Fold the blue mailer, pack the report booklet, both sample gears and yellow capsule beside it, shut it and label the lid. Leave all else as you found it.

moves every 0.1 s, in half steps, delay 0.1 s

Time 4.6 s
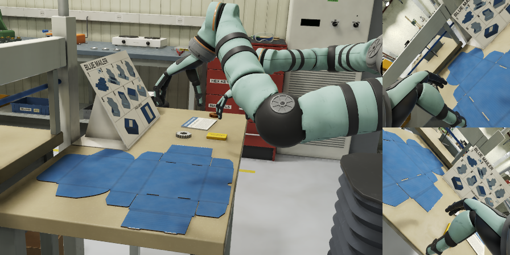C517 R531588571508600499402508516073t513497604i518582605m503583605e617543602 L492559477508600499599492485073t513503604i518418605m504417605e540548413

R424522474499500494500t500505500i500495500m500495500 L471576458499500494500t500495500i500505500m500505500
R422522474499500496500t500505500i500497500m500499500 L469576458499500494500t500494500i500505500m500505500
R420522474499500496500t501520500i500488501m500494500 L469578458499500494500i500504500m500505500
R420522474499498494500t500504500i500496500m500495500 L467580456499498494500t500494500i500504500m500502500
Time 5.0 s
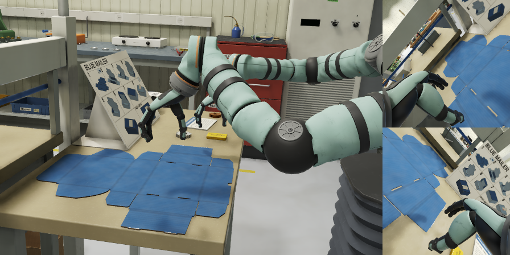C517 R514594566514599497402514515060t513505605i518576606m503579605e599551593 L485577468513599498598487485061t513497604i518424605m504423605e543556408

R420522474501498494500t500502500i500496500m500495500 L467578456499498494500t501480499i500513500m500507500
R420522474501500496500t500501500 L469576458499500494500t500498500i500503500m500504500
R420520474501500496500t500498500m500497500 L469578458499500494500t500485499i500510500m500507500
R427520477501500496500 L470572460499500494500t499508500i500496500m500501500
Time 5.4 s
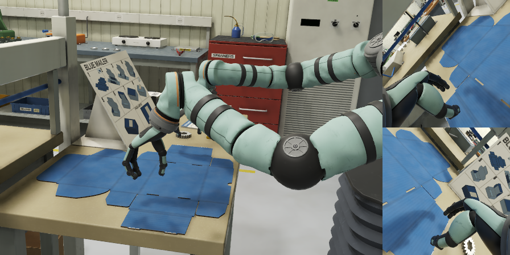C517 R496599560520598497403520514051t513509605i518572606m504574605e582554579 L477595459519598497597481485044t513487604i518432605m504428605e545560406

R456510486500500498500 L483542476
L497510493m500498500
R504496499
L506494501
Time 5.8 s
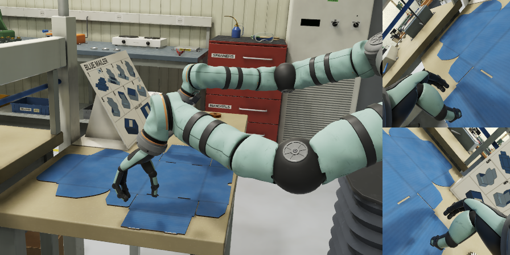C517 R490601559521598497403521514052t513507605i518572606m504572605e576553573 L475601456520598497597479485052t512493604i518429605m504428605e546561406

hold
hold
R500496498 L500496498
R500494498 L502494498
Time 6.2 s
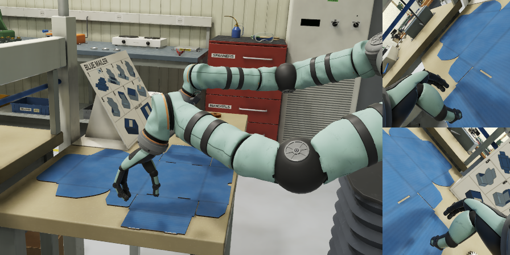C517 R490601559521598497403521514052t513507605i518572606m504572605e576553573 L474601456520598497597479485052t512493604i518429605m504428605e546561406

hold
hold
hold
R502496498 L502496498
Re496518483
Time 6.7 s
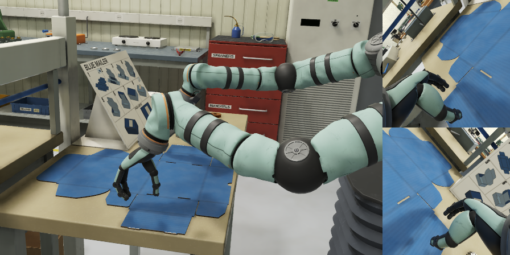C517 R490601559520598497403521515052t513507605i518572606m504572605e576553573 L475601456520598497597479485052t512493604i518429605m504428605e546561406

Re498534473
Re497538467
Re496538462
R502496498e495534460
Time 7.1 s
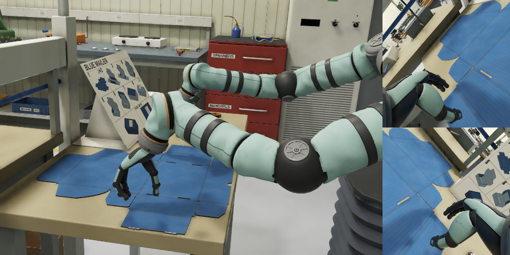C517 R490601559520598497403521514052t513507605i518572606m504572605e577561567 L475601456520598497597479485052t512493604i518429605m504428605e546561406

Re493524466
R504498499
hold
hold
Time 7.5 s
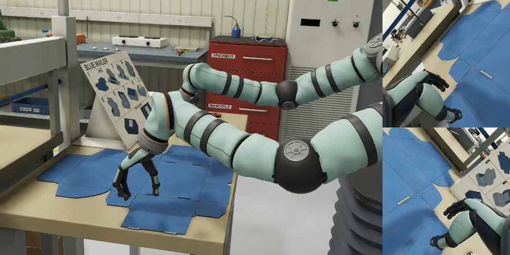C517 R490601559521598497403521514052t513507605i518572606m504572605e577565563 L475601456520598497597479485052t512493604i518429605m504428605e546561406

R500498498 L502498500
R490510498 L493510503
R482522498 L484524507
R488524499 L486526507
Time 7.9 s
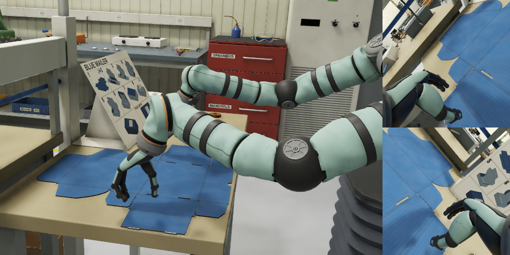C517 R488604558521598497403521514052t513507605i518572606m504572605e575564561 L473604457521598497597479485052t512493604i518428605m504428605e545560409

R496520499 L495520503
R500516500 L502516500
R502512498 L504514499
R505506497
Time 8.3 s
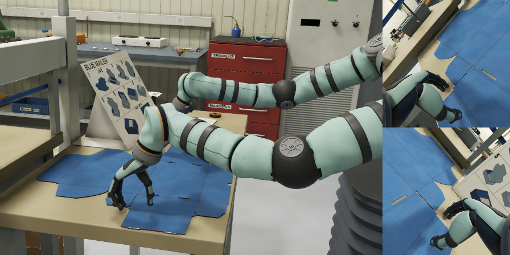C517 R486609559521598497403521515052t513507605i518572606m504572605e574564560 L472609457520598497597479485052t512493604i518428605m504428605e546561410

L502500498
hold
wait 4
R504494499 L504496499
hold
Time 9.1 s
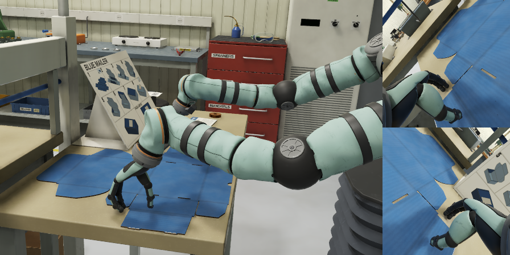C517 R487609558520598497403521514052t513507605i518572606m504572605e574564560 L472609457520598497597479485052t512493604i518428605m504428605e546561410

hold
hold
R504500499 L502500498
R504504499 L502502498
L504500499
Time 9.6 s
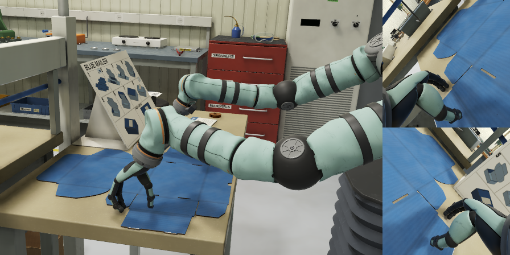C517 R487610558520598497403521515052t513507605i518572606m504572605e575565560 L472610457520598497597479485052t512493604i518428605m504428605e546561411

Ri500501500
hold
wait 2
B499500500
B494501500
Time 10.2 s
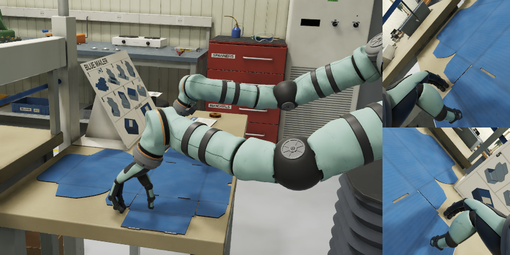C517 R487610558520598497403520515052t513507605i518572605m504572605e575565560 L472610457520598497597480485053t512493604i518428605m504428605e546562410

B488502500
Li500501500 B488502499
hold
L500500500i500501500
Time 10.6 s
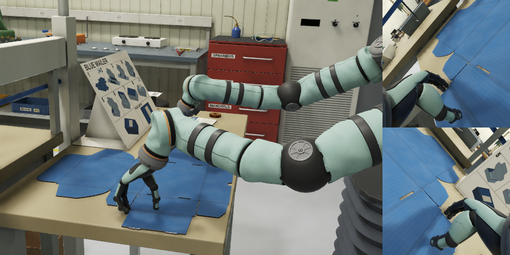C517 R492609557520598497403520515053t513507605i518573605m504572605e579565559 L476609456520598497597480485053t512493604i518427605m504428605e550562409

Ri500499500
hold
hold
Ri500503500m500501500 Li500497500
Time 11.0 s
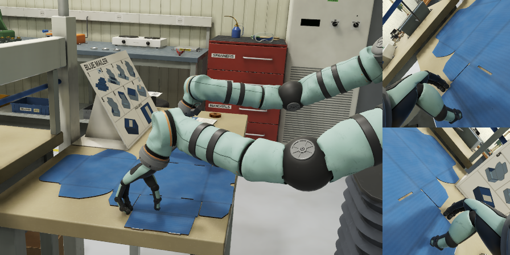C517 R491610557520598497403520515051t513507605i518570605m504571605e579565559 L475610456520598497597480485052t512494604i517430605m504428605e550561409

Ri500503500
hold
Ri500503500
Li501498500
R501498496 L503498503
R497500485 L508500512
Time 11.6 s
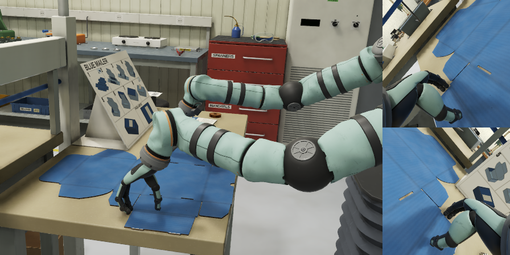C517 R491610557520598497403520515052t513507605i518571605m504572605e579565558 L476610456520598497597480485053t512494604i518428605m504428605e550562409

R501502476i500503500 L515502514i500498500
R518502473i501503500 L526502496
R533502473 L535502479
R539502474 L544502471
